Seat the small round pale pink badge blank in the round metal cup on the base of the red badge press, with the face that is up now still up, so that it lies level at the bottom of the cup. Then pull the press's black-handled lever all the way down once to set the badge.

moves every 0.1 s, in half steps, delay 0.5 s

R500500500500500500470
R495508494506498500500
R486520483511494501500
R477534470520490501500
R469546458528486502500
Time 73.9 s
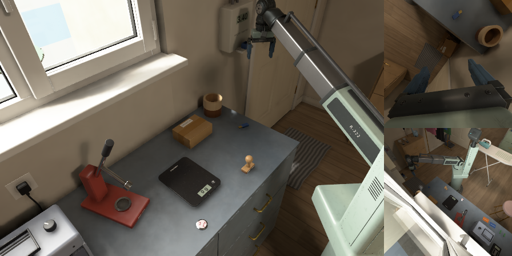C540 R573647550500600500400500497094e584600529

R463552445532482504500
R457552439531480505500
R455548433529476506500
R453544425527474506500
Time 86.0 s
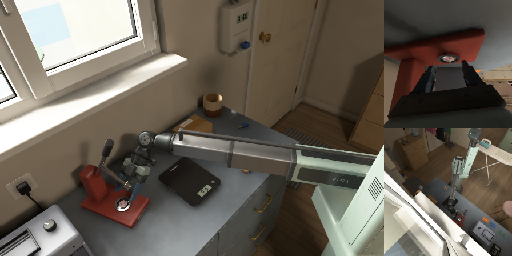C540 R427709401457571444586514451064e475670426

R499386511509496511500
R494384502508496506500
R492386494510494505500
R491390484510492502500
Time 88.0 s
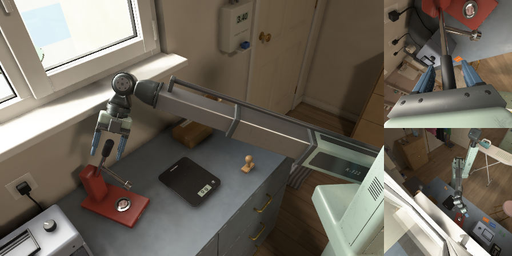C540 R427646389466580450588545513064e470608414

R500500500500500500460
R500500500500500500460
R500500500500500500467
hold
R502500499
R509506495502500506500
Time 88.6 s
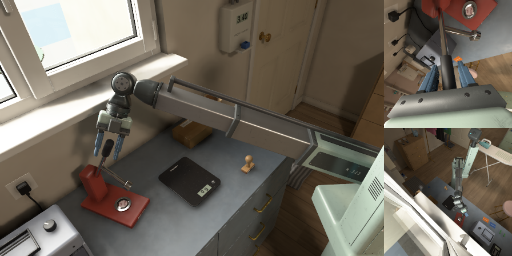C540 R427646389467580450588545513042e470608414

R519514491505500514500
R529524488508500522500
R535532485511500528500
R541540483514500531500
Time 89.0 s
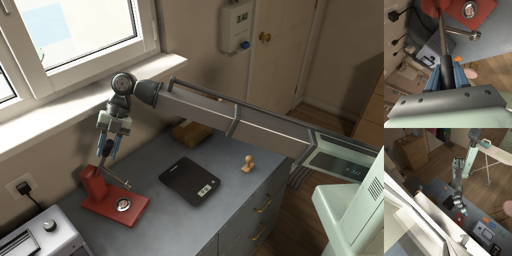C540 R427646389467580450588545513030e470608414

R541546483515502532500
R539552484516502534500
R535554485515500535500
R531556486515500535500
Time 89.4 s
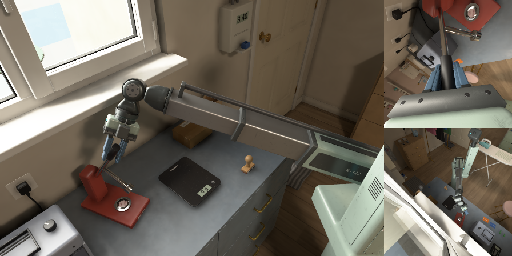C540 R431650387458578454583554516030e477612411

R528558489515500532500
R523558490515500532500
R519560491515500532500
R516560494514500531500
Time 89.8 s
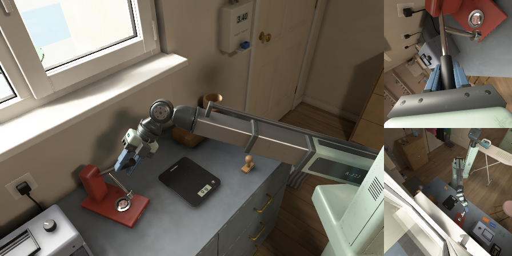C540 R439659384438569462567571522030e496625403

R512558495514500531500
R506552498512500526500
R504546499511500522500
R503540500510500518500
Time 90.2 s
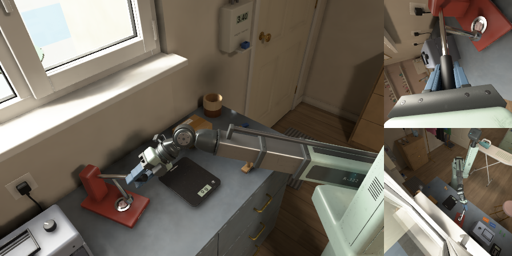C540 R445671382423555469547583531030e512642397

R500532500508500515500
R500526500506500510500
R500518500504500507500
hold
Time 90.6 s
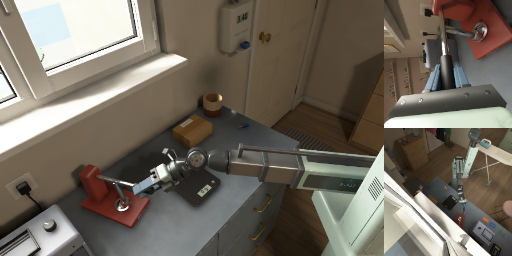C540 R447683381412539473527588539030e522660394

hold
R500508500
hold
R500508500500500500534
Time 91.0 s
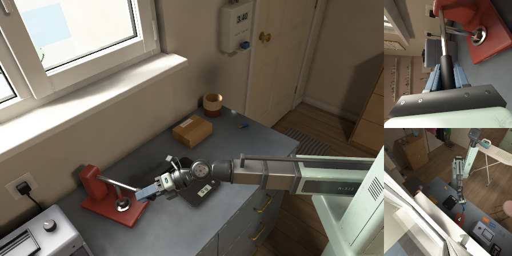C540 R447688381408531475518588543030e525671393

hold
hold
hold
hold
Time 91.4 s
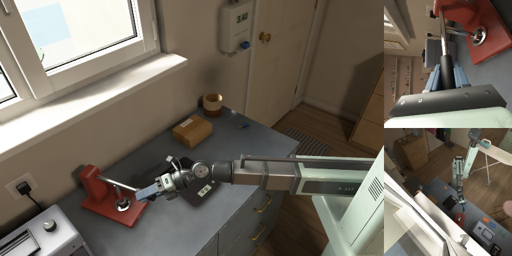C540 R447688381408530476518588543030e525671393

hold
hold
hold
R504498502
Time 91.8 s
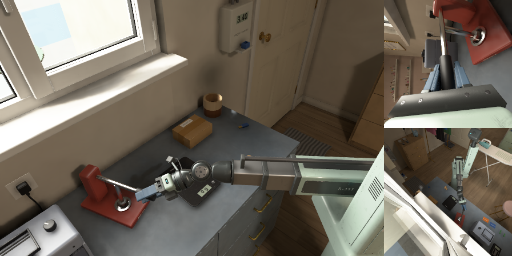C540 R447689381408531476518588543038e525672393

R521488506
R545478512
R571466518
R586460523
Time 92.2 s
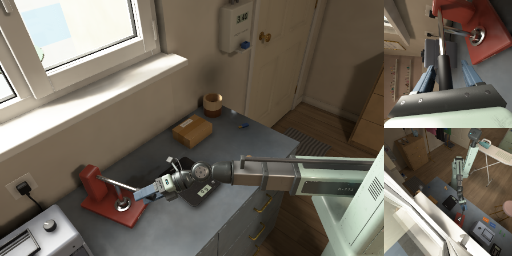C540 R447689381408530476518588543064e525672393

R584460523
R570464519
R542478511
hold
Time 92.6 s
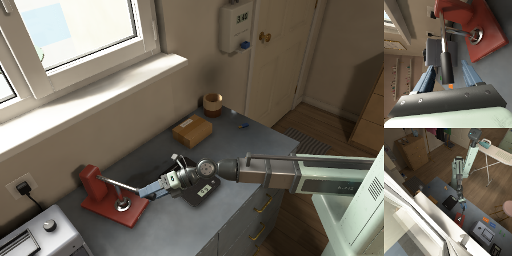C540 R453686382408530476518588543064e529670394

hold
hold
hold
hold
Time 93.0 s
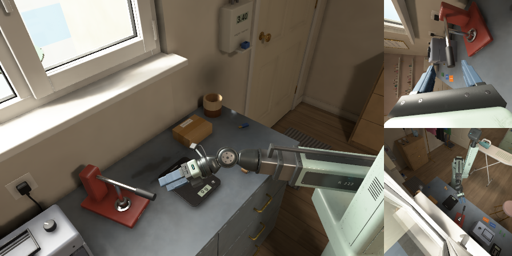C540 R470678387408530476518588543064e546664397

hold
hold
hold
hold
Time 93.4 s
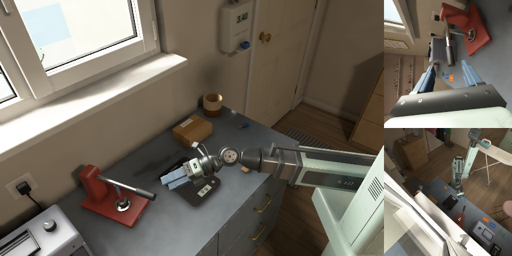C540 R470678387408530476518588543064e548663397

hold
hold
hold
hold
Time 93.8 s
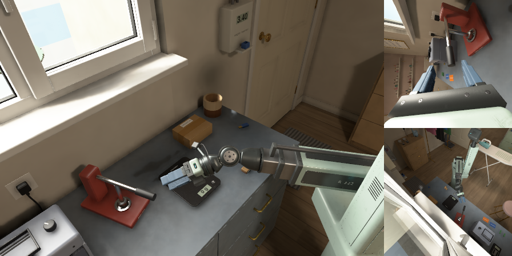C540 R470678387408530476518588543064e548663397

done
